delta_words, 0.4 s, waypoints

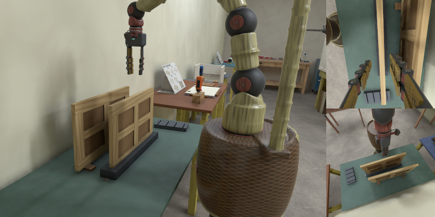R -130 168 1247, 1 100 -2, -94 1 33, 42. Base. Camera 627, 1 28 96, 100 -4 0

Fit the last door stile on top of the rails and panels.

done
